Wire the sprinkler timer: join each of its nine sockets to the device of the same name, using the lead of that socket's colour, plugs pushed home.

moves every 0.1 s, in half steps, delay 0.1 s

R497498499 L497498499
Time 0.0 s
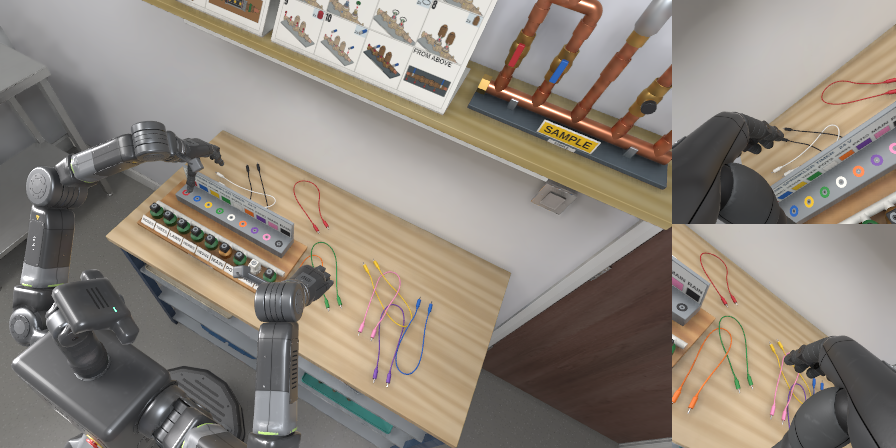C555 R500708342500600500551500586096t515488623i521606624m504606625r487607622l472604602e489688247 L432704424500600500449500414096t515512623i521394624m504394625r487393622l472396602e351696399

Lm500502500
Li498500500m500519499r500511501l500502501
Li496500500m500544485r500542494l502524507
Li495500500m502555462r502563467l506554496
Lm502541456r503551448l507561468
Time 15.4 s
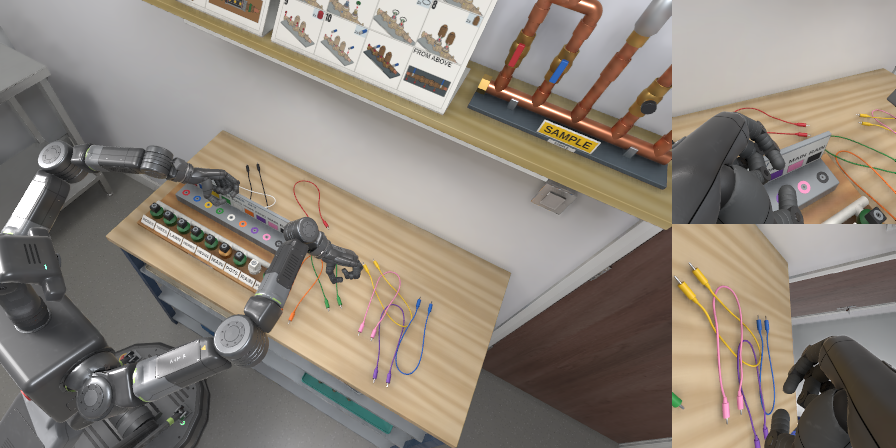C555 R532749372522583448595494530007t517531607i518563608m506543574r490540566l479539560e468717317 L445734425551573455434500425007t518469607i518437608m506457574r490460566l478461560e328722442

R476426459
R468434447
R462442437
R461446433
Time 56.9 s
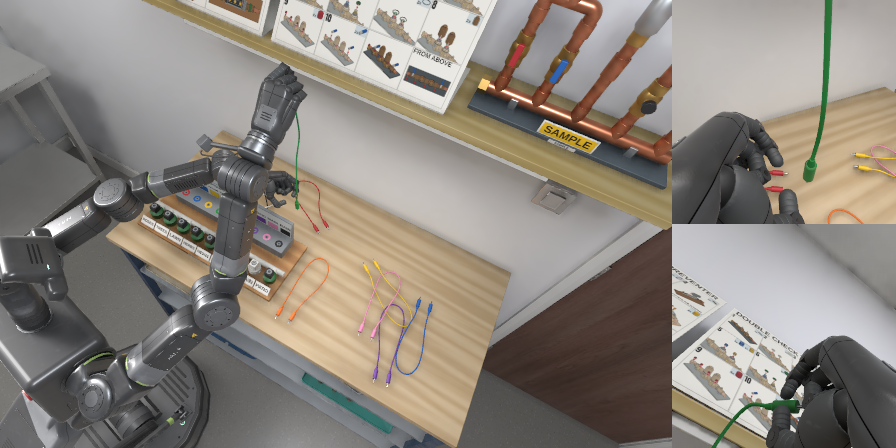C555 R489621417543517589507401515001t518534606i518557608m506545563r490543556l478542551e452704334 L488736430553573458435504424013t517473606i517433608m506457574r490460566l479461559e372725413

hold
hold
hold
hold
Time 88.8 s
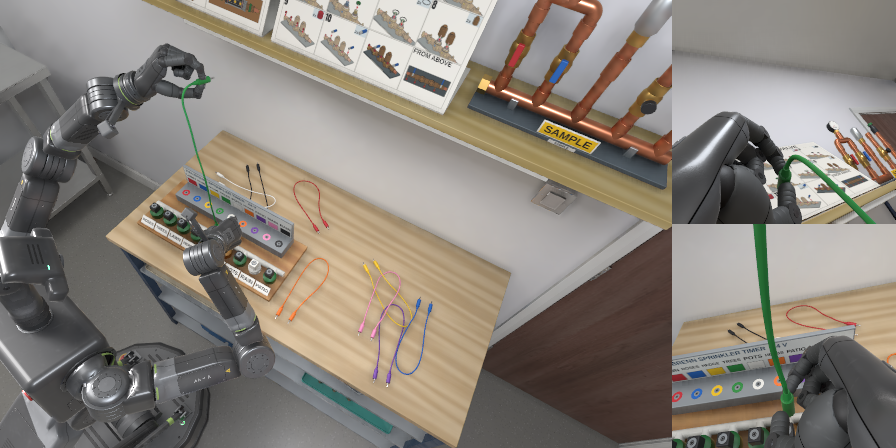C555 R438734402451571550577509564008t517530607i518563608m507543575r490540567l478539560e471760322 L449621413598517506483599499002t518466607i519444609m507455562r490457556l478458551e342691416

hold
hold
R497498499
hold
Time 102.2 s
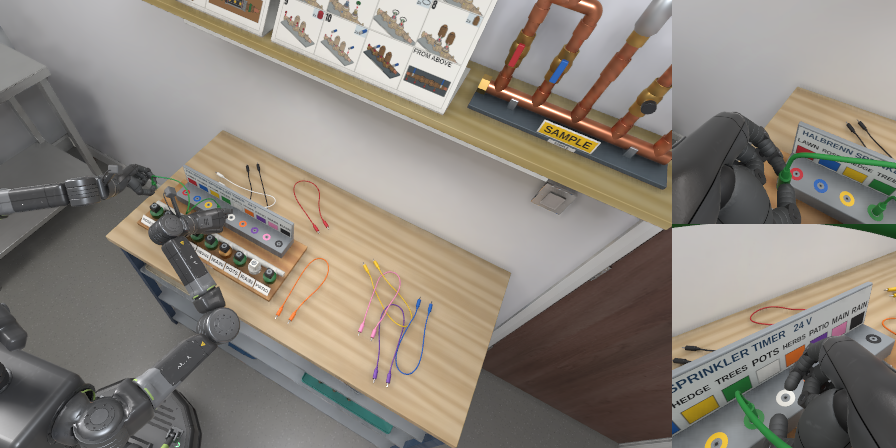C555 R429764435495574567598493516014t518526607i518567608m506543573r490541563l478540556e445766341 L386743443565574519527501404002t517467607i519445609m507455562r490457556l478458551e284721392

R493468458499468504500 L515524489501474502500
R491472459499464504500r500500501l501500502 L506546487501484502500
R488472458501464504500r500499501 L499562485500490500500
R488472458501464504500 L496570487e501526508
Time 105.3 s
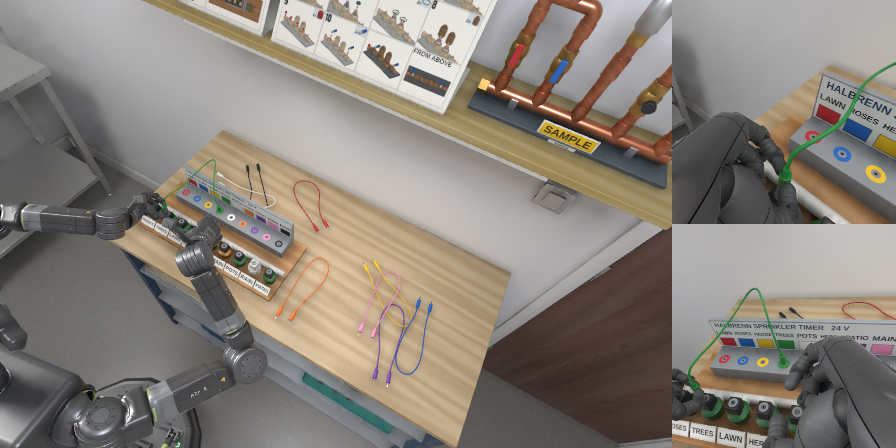C555 R420745406442572539557501582014t518526607i517567608m506543574r490540566l478539560e465765318 L388768439559575529543502410002t518467607i519445609m507455562r490457556l478458551e292730394

L497504499
L497502499
hold
hold
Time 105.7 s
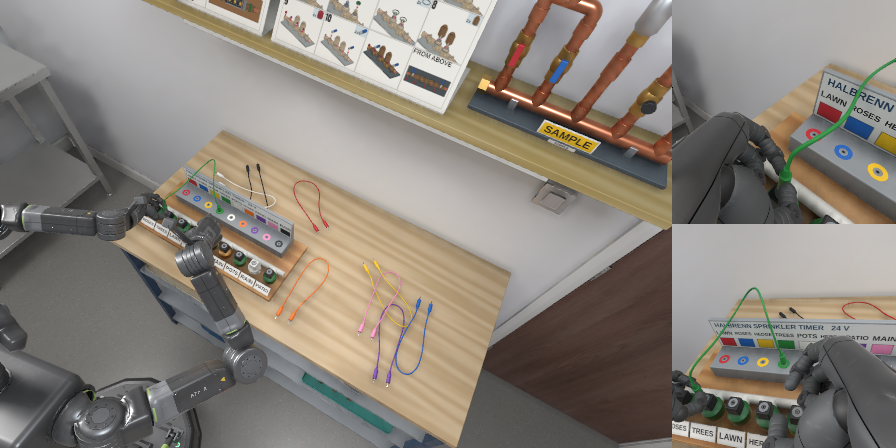C555 R420745406442572539557501582014t518526607i517567608m506543574r490540566l478539560e465765318 L388770439559575529543502410002t518467607i519445608m507455562r490457556l478458551e292730395

hold
L499506498t502483490i504518486m500500501
L499512498t502480488i504520483
L499516498498500501500e506500500
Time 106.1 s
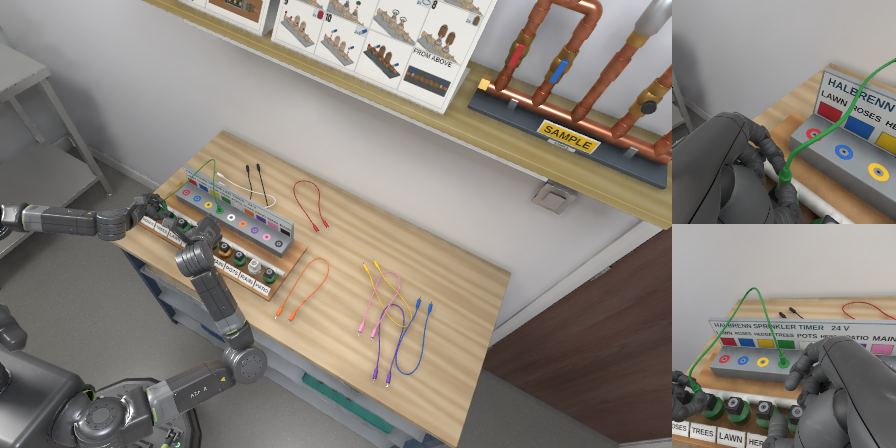C555 R420745406442572539557501582014t518526607i517567608m506543574r490540566l478539560e465765318 L388770439559575530543502410002t518467607i519445608m507455562r490457556l478458551e292731395

R497498499 L501518497e506500500
L503518497t500479487m500500499e507508502
L503520497
L503522495
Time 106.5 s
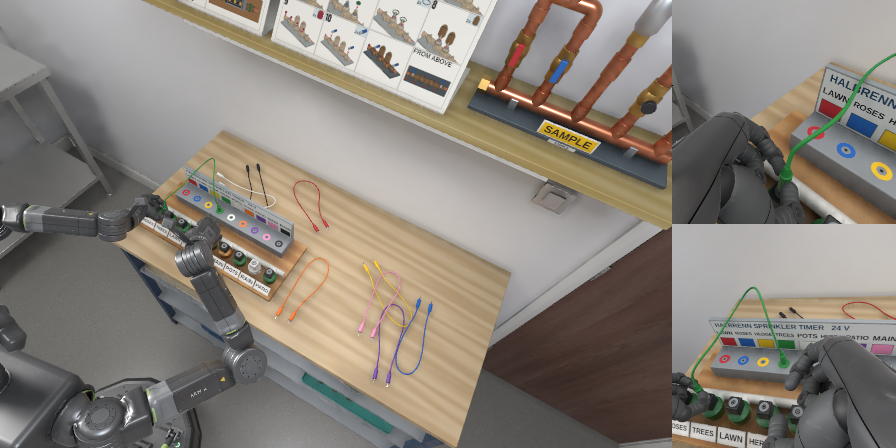C555 R420745406442572539557501582014t518526607i517567608m506543574r490540566l478539560e465765318 L388772440559575530543502410002t520467607i519445607m507455563r490457556l478458551e293731395

L503522497
hold
hold
hold
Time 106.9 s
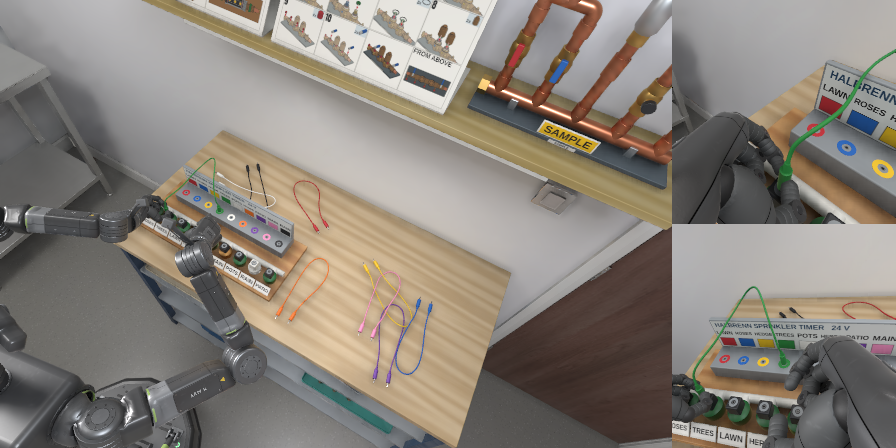C555 R420745406442572539557501582014t518526607i517567608m506543574r490540566l478539560e465765319 L388773440559575530543502410001t522466606i519445607m507455562r490457556l478458551e293732395

L499508498500500500500t498490495i502511494
L497500499t500500501i500501500
L499496498t500501500i500499500
L499490498t500502500i500499500
L499482498t500503500i500498500
L501474496497500499500
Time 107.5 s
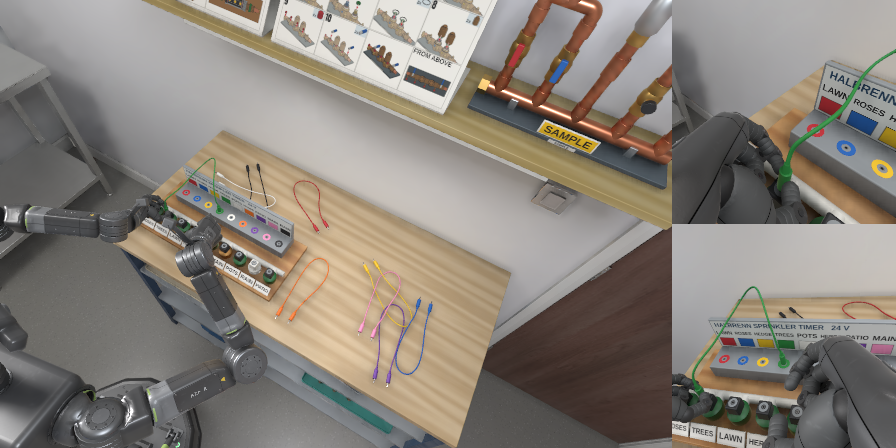C555 R420745407442572539557501582014t518526607i517567608m506543574r490540566l478539560e465765319 L388772440559575530543502410004t522468606i519443608m507455562r490457556l478458551e293731395

L500472494t500501499
L500474494t500499500
L500480494t500498500
L499484496i500499500m500500501
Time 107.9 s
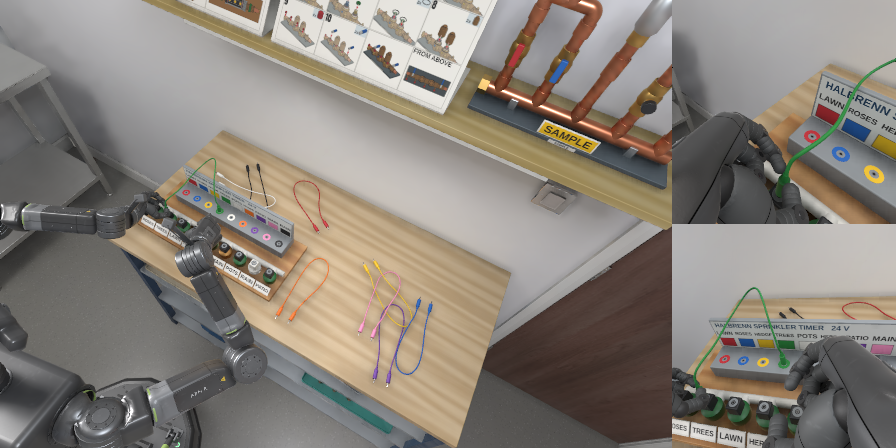C555 R420745406442572539557501582014t518526607i517567608m506543574r490540566l478539560e466765319 L389767439559575529543500410006t522469606i519442608m507455562r490457556l478458551e293729394

Lt499499500i500498500m500501503r500501502l500501502
Lt498499500i500497500m500502507r500503504l500501503
Lt497500500i499498500m500502507r500502506l501502506
Lt497500500m500501507r500501504l501501503
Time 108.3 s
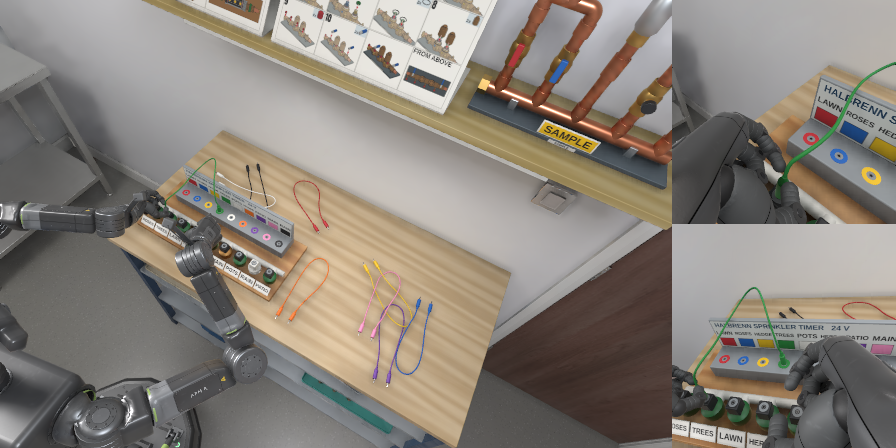C555 R420745406442572539557501582014t518526607i517567608m506543574r490540566l478539560e465765319 L389766439559575529543500410005t520468606i519440608m507457567r490459559l478459553e293729394

Lt498500500m500500505
L500498500t499495500i501504500m500499504r500500505l501501504
L500500500t500492497i501507497m500499501r500500503l501501503
L500500500497500499500t500499500i500501500m500500501r500500503l500501503e504496499
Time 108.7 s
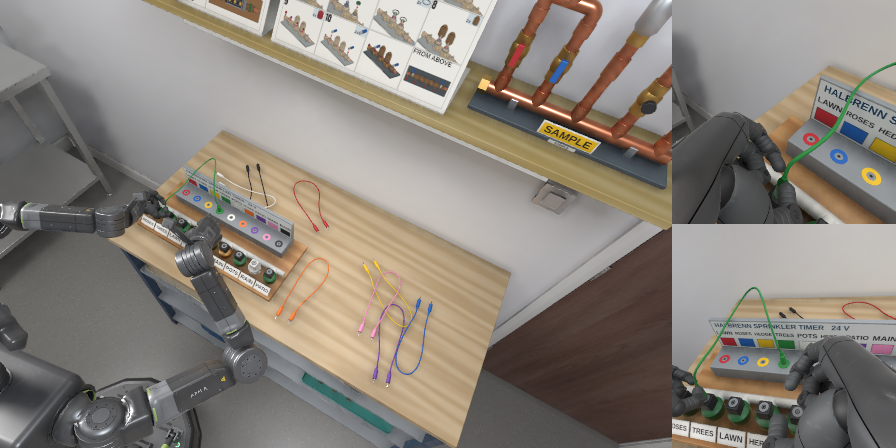C555 R420745406442572539557501582014t518526607i517567608m506543574r490540566l478539560e465765319 L389766439559575529543500410002t518465606i518441608m507457574r490460564l479461558e293729394

Lt500498499i500503499l500500501
L497500499500500500500t501489494i502512494m500500498r500500498l500499499
L497508497t503479486i505520486m500500497r500500497l501500497
L497512497t503478485i504520485m500500497l501499497
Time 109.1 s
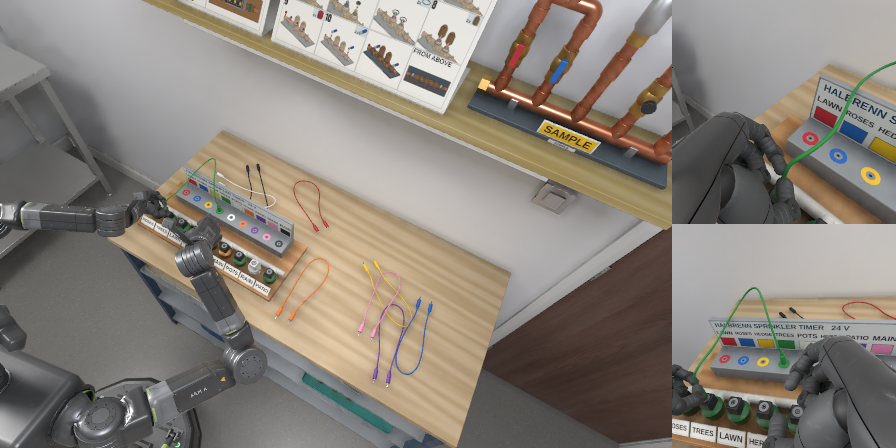C555 R420745406442572539557501583014t518526607i517567608m506543574r490540566l478539560e465765318 L389766439559575528543500410000t518462605i521445607m507457573r490460564l478461558e293728394

L495516497t502481488i501518488m500500497r500500497
L494522500t502486492i502513493m500500497r500500497l501499498
L492528501t501489495i502510496m500500497l500500498
L492534501t501491496i501509497m500500497r500500497l500500498
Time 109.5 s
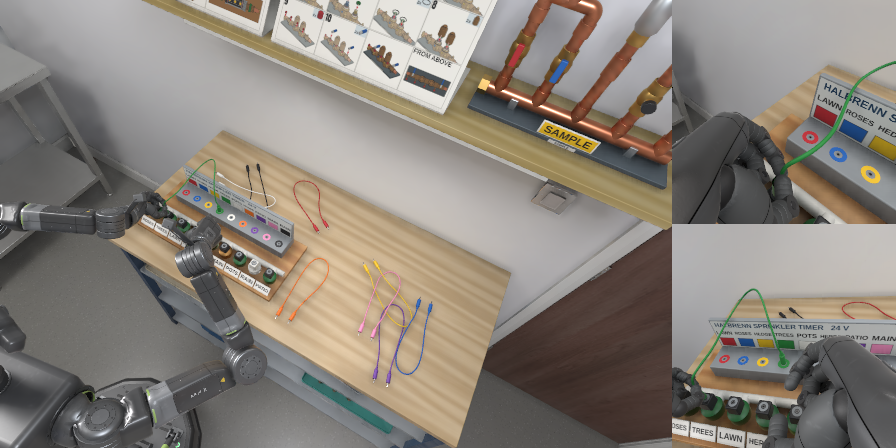C555 R420745406442572539557501582014t518526607i517567608m506543574r490540566l478539560e465765318 L389767439560575529543500410000t518460603i520447604m507457569r490460561l479460555e293729394

L494540500t501492497i501507498m500500497l500500498
L494542500t501493498m500500497r500499497l500499498
Lm500500497l500499498
Lt499494498i501504500m500499498
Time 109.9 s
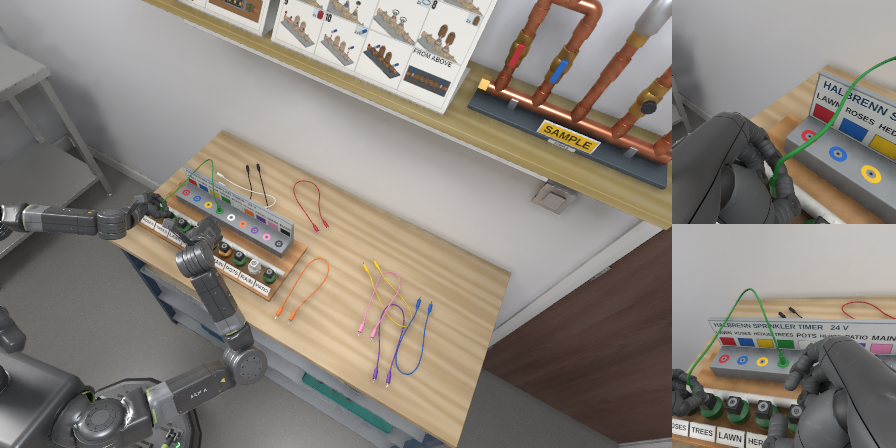C555 R420745406442572539557501582014t518526607i517567608m506543574r490540566l478539560e465765318 L389769439560574529543501410000t520460603i520449603m507457565r490459558l478459553e293730395

Lt498495499m500499498r500499499l500499499
Li500503501m500499499
L491530499t498496499
L496516499498500501500t498499500i499500502m500500502r500500501l501501501
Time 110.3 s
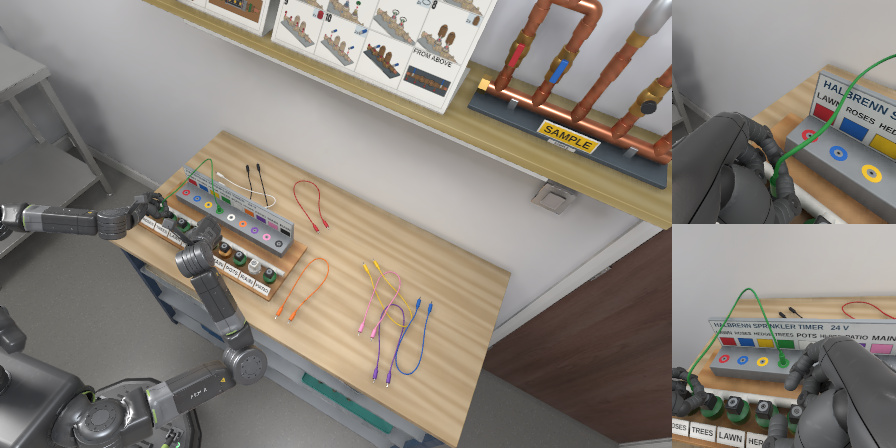C555 R420745406442572539557501582014t518526607i517567608m506543574r490540566l478539560e465765319 L389769439560575529543501410000t520460604i520448604m507455563r490458557l478458551e293730395

L497500499t498504502i499494504m500501507r500501506l501503503
L497494497t497507502i498490504r500501505l501502507e504492499
L496490495t498507502i498490503m499500506
L496484493t498506501i499494501m499500506r500500502l500500504
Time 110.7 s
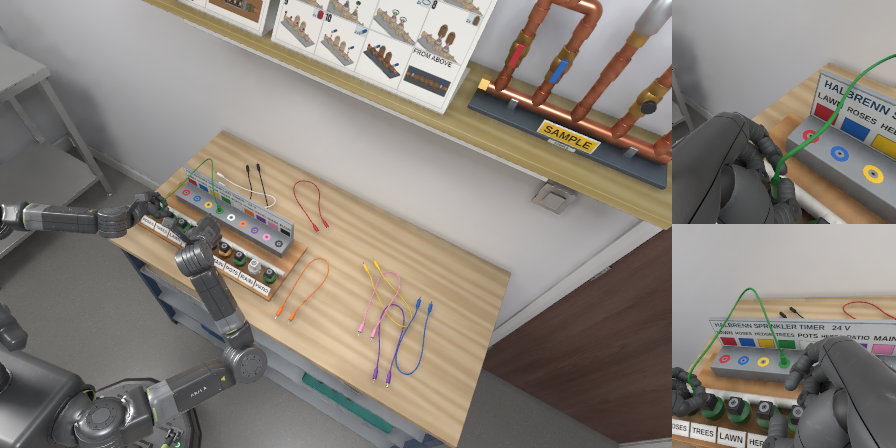C555 R420745407442572539556501583014t518526607i517567608m506543574r490540566l478539560e465765319 L389768440559576528543500410001t518465605i519442607m507456569r490459562l479461556e293729394

L494482494500500500500t499502501i499498501m500500502r500500502
Lm500500502r500500502l500500502
L497496499t500499500i500501500m500500501r500500502l500500501
Lr500500502
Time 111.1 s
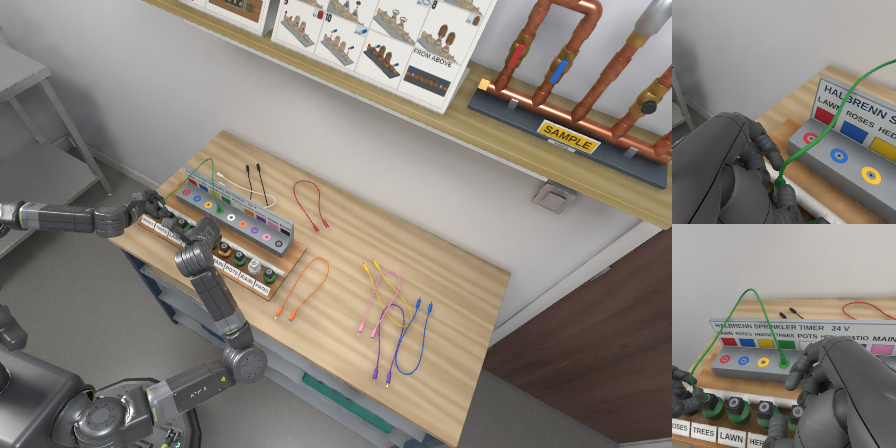C555 R420745406442572539556501583014t518526607i517567608m506543574r490540566l478539560e465765319 L388766439559576528543500410006t517468607i518438608m506456573r490459564l479461559e293728394

Lm500500501
hold
Lt500496500i500505500
L493500498
L491502499
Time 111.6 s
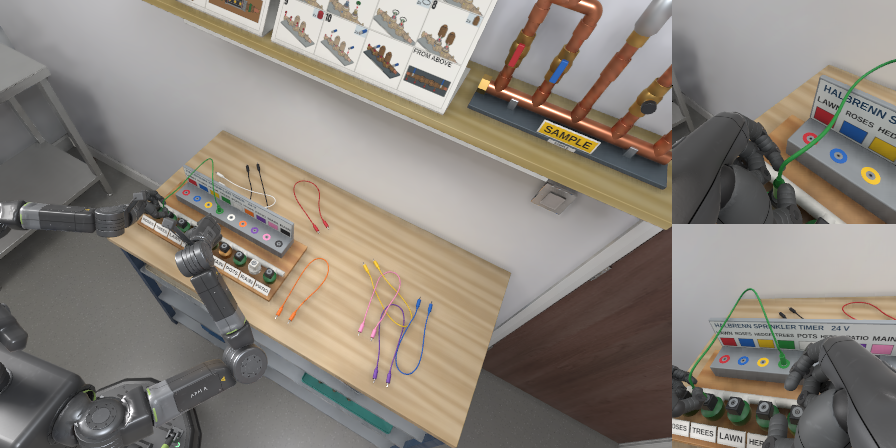C555 R420745406442572539557501582014t518526607i517567608m506543574r490540566l478539560e465765319 L389766439559576528543500410004t517467606i518439608m506457574r490459565l478461560e293728394

Lt500498500i500502500
L497502499t501498498i501505497m500500499l500500499
L499506498t500501500i500501500m500500501l501500500
L502510499t500500499i500503499m500499500
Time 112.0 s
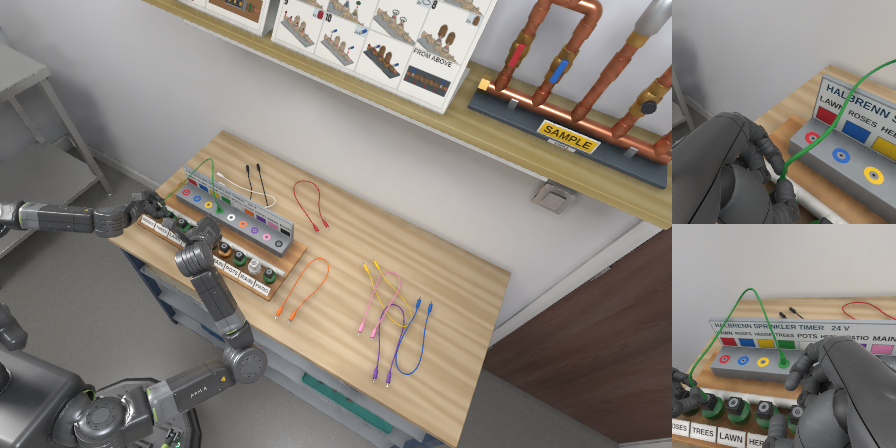C555 R420745406442572539557501582014t518526607i517567608m506543574r490540566l478539560e465765319 L388767439559576528543500410000t517463606i519444608m506457574r490459565l478461559e292728394

L502512499t500495497i501507497m500500498r500500498l500500498
L502516499t501490495i502510494m500500497r500500497l500500497
L500524500m500500497
L498532501498500501500t501491496i502509495m500500497r500500497l501499497
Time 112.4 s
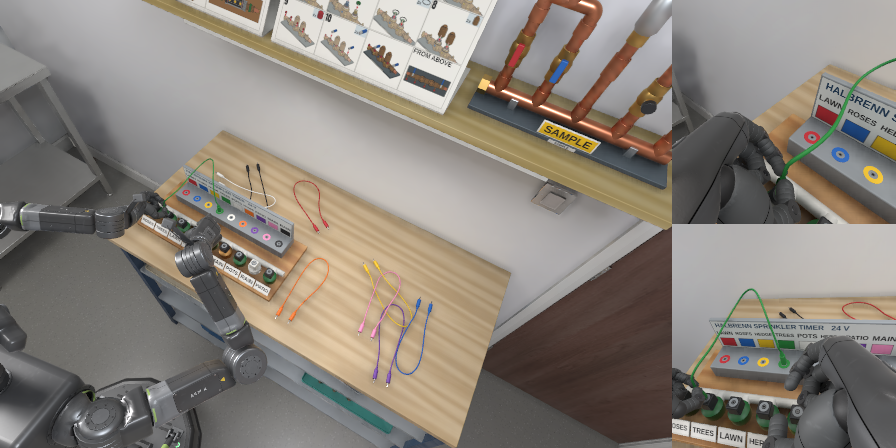C555 R420745406442572539557501582014t518526607i517567608m506543574r490540566l478539560e465765319 L388767439560575529543500410000t518464605i519445607m506457572r490459564l479461558e292729394

L496538501m500500497r500500497
L496538501t499489495i502510496m500500497l501499498
Lt498488494i501511495m500500497r500500497l500500498
Lt498486494i500512495m500500497l500500498
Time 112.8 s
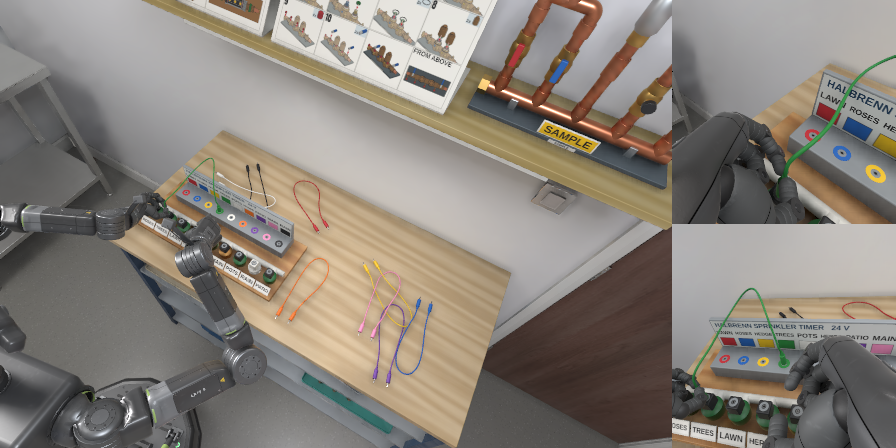C555 R420745406442572539557501583014t518526607i517567608m506543574r490540566l478539560e465765319 L388769439560575529543500410000t522464605i521445605m506456568r490459560l479460555e292731395

Lm500500497r500499497l500500498
L499528498m500500497l500499498
Lt498488494m500499498
R498496501t500503500i500497500 L497526497i501511495r499499499
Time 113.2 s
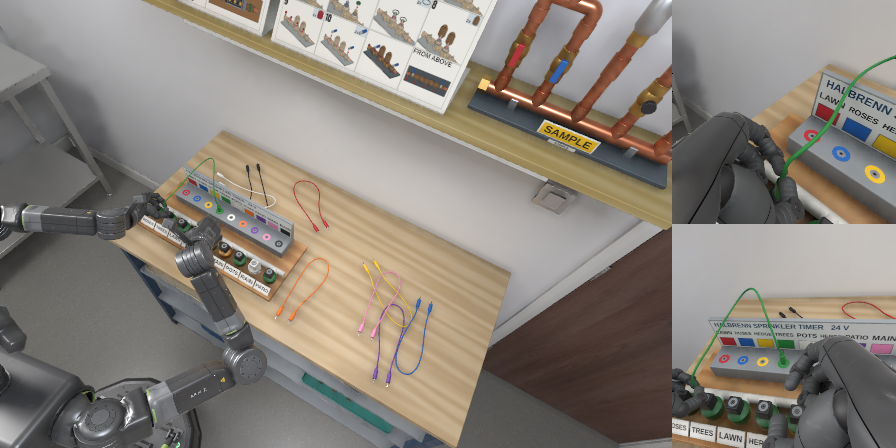C555 R420745406442572539557501582014t518526607i517567608m506543574r490540566l478539560e465765319 L388769440560574529543501410000t521463605i520445605m506456564r491459557l479459552e292731395

R498496507499504498500t499503499i500497499l501500499 L499514496498500501500t498493497i501506498m500500502r499500501l500500501e502498499
R501498516499510498500t500510496i501491496m500500498r500501498l501501498 L499500498t497502501i499496501m500500506r499499504l500501503
R504498532500518500500t500502500i500499500m500500501r500501500l501500500 L497496499499500498500t495509503i497489502r500501505l501502507
R507498546500524500500t501506498i501493498m500500499r500500499l500500499 L492496496t496511503i497487502m500500506l500502506
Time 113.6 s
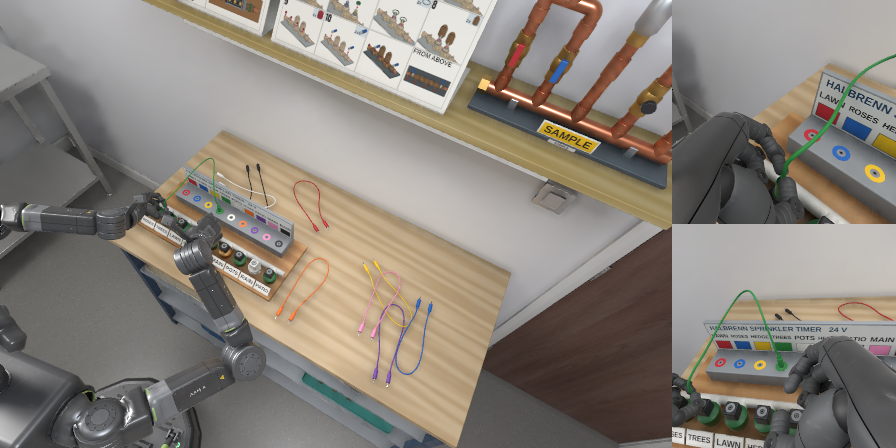C555 R420746409444572541560501580005t517533605i518562606m506543573r490540565l479539559e465764320 L389769439560575529543500410000t520464605i520444606m506456567r490458559l478460553e292730394

R507498559501532497500t500496502i500502502m500500501r500500501l500500501 L485494492t496512504m500500505r500502504
R509498566501536497500t500501499i500497499 L479484488t499505500i499496501m500501505r500502503l500500502
R511500570499538498500t499497501i499503501r500500501 L472474486t500500499r500501503
R511502570499540498500 L468464485r500500502
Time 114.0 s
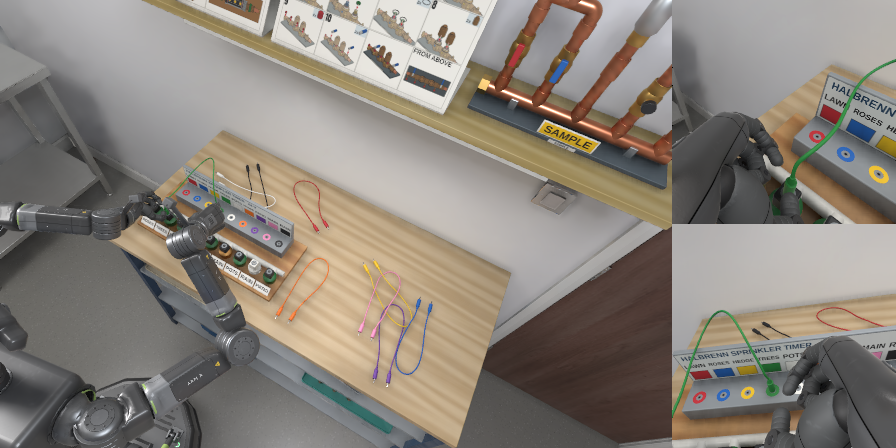C555 R423746423455572553577500564004t518533605i518561607m506543574r490540566l479539559e459762328 L386767438561574529543500410016t517475608i518432608m506457574r490461564l478461559e290729394

R510504568499540498500t500498501e454474551 L466452486500502500500
R509506566499540498500e451474550 L468446487500506500500r500499501
R508518556499540498500e451482543 L475448494500514500500
R506532542499538498500 L479456501500522500500
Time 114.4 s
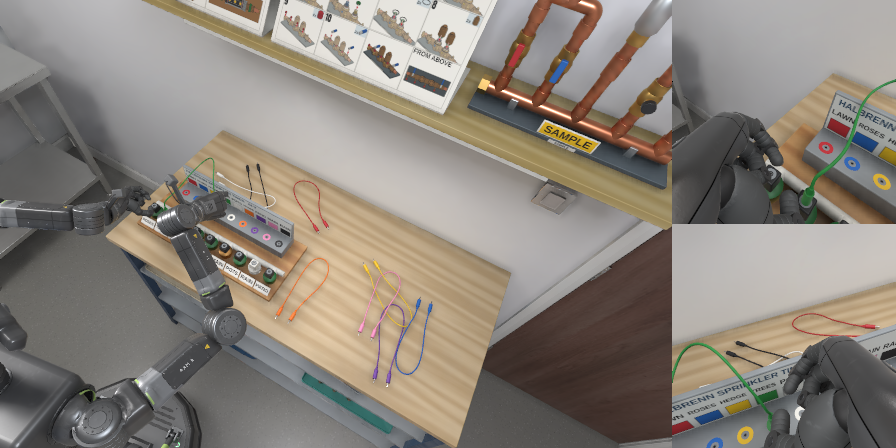C555 R426747437472573562592500540007t518531606i518563607m506543574r490540566l479539560e450757339 L379758436561574527541500409014t517474607i518432608m506457575r490460566l478461559e282725393

R504546526499536498500 L484468508502528499500
R502558512499534498500 L487482511499534498500e455506492
R499564503500526500500 L488490515499536498500
R499562498500518500500 L488488515501538497500
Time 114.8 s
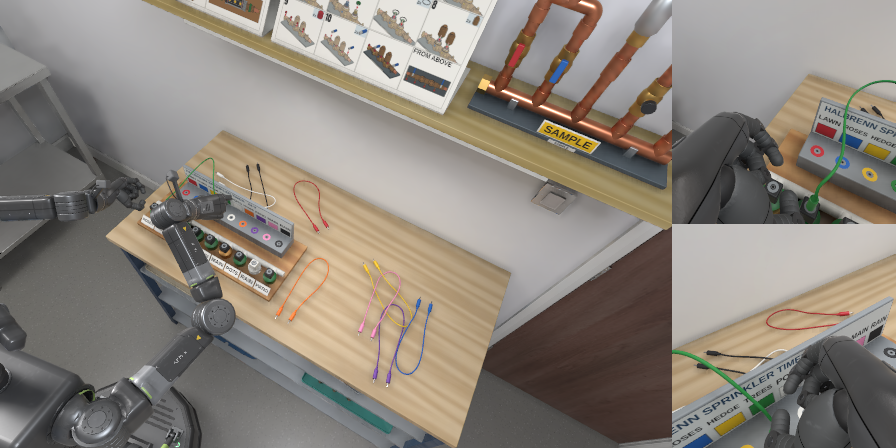C555 R428757443489574566599499517007t518531606i518563607m506543574r490540566l479539560e442758344 L376752437566574513520500402014t517473607i518432608m506457575r490460566l478461559e273725391

R501554497500510500500 L490488514501538497500
R499544498 L490488514499538498500
R499530498 L490488514499538498500
R501518496 L490488514499538498500
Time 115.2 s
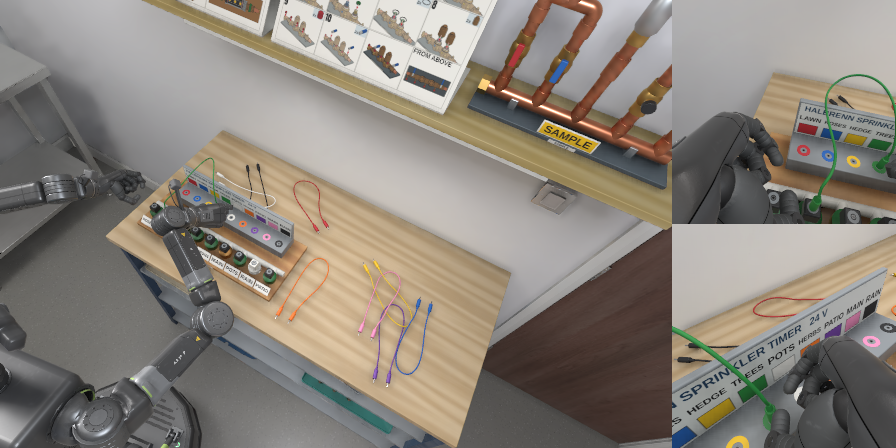C555 R428768443493574567599500510007t518531606i518563607m506543574r490540566l479539560e440764344 L374750440568573495493499400014t517473607i518432608m506457575r490460566l478461559e266728390

R501508497 L492488513501534497500
L495492510501528497500
L496494506501520497500
L498494501500514500500
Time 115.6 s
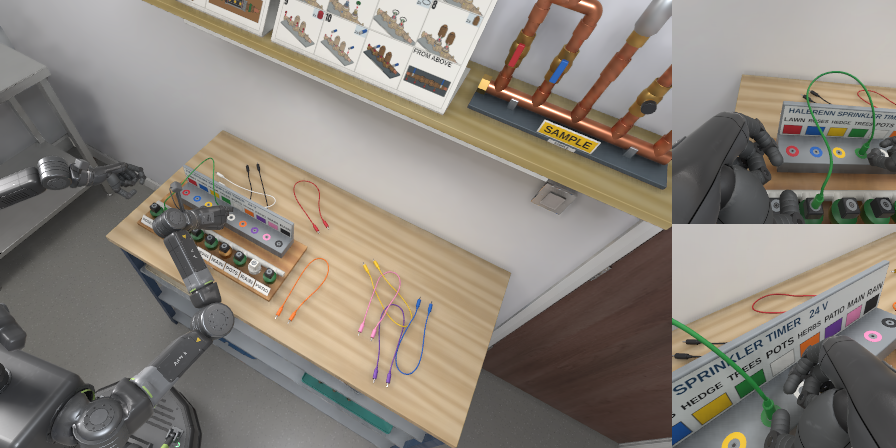C555 R428770443493574567599500510007t518531606i518563607m506543574r490540566l479539560e440766344 L372748442567572480471500404014t517473607i518432608m506457575r490460566l478461559e265732390

L499496498
hold
hold
hold
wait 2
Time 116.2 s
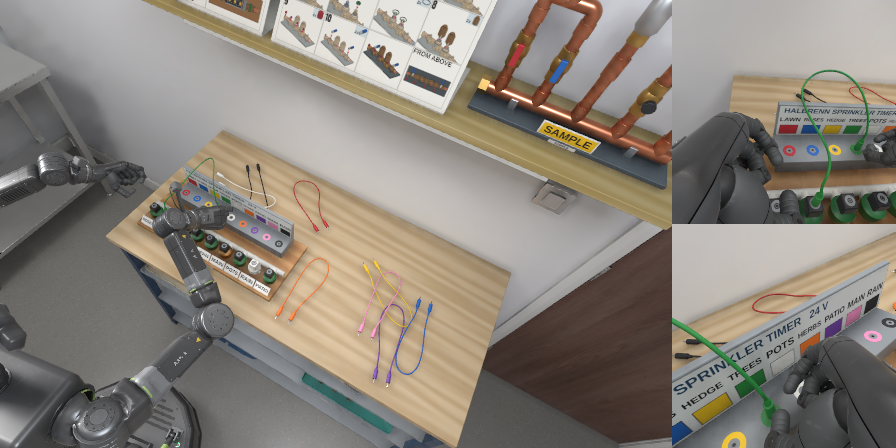C555 R428770443493574567599500510007t518531606i518563607m506543574r490540566l479539560e440766344 L372748443566572477467500406014t517473607i518432608m506457575r490460566l478461559e266733391

R503498495 L503498497
hold
R503498497
hold
hold
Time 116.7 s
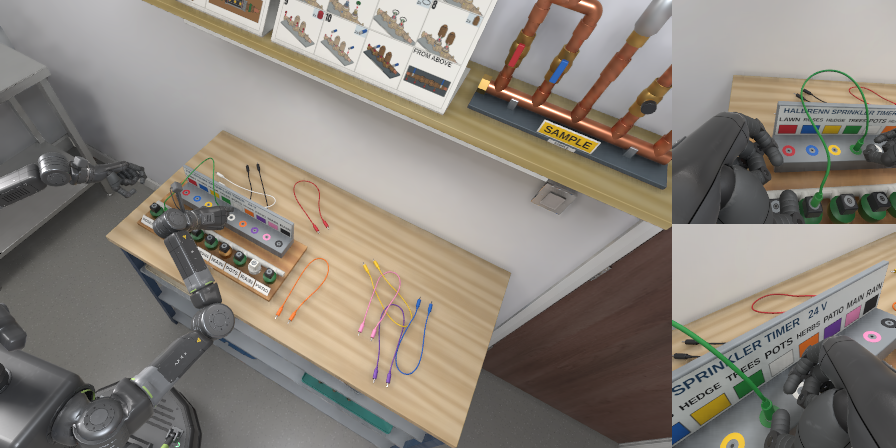C555 R428770442493574567599500510007t518531606i518563607m506543574r490540566l479539560e441766343 L372748442566572477467500405014t517473607i518432608m506457575r490460566l478461559e266733391

hold
Rt500501500i500499500
Rt500507498i501494498m500500498r500500498l500500498
Rt500502499i500498499m500501500r500500499l501500500
Rt501508497i501493497m500500498r500500498l500500498
R500498500t500498501i500502501m500500502r500500501l500500501
R500498506500502500500t500497502
